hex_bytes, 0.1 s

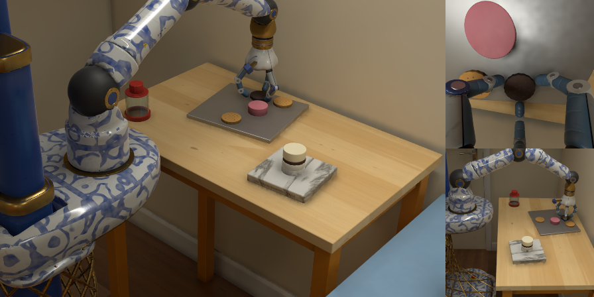R 126 961 1902, 0 100 -1, -55 0 83, 58, tips 0 -37 140, 32 18 140, -32 18 140. Base. Camera 983, 1 52 86, 100 -2 0

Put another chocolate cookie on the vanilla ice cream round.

802801818800800800A158007FD7E98148067ED7F280D7ED800800800
